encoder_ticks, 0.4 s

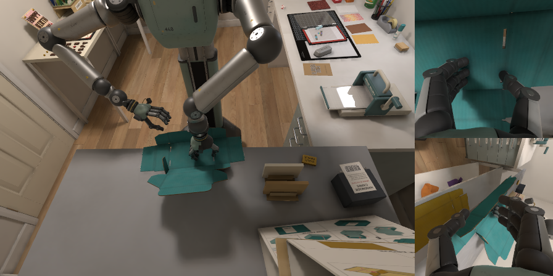R joints 58 76 -106 126 -10 5 29, 368 -136 892, 23 79 -57, -11 60 79, 54, tips 0 -37 145, 23 35 146, 0 35 146, -23 36 146. L joints 93 13 -123 90 -57 4 75, 508 68 841, -1 -1 -100, 2 100 -1, 55, tips 0 38 146, 23 -35 146, 0 -35 147, -23 -39 147. Torso joints 788. Base. Camera 981 194 1666, -56 -12 -82, -5 99 -11
2709,2918,841,3479,1939,2110,2377,54,0,-37,145,23,35,146,0,35,146,-23,36,146,3106,2201,643,3075,1400,2088,2906,55,0,38,146,23,-35,146,0,-35,147,-23,-39,147,788,0,0,2048

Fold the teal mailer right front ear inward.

2706,2918,840,3481,1944,2106,2377,54,0,-37,145,23,36,147,0,35,146,-23,35,147,3102,2197,639,3068,1404,2088,2894,56,0,38,145,23,-35,147,0,-35,147,-23,-40,148,787,0,0,2048
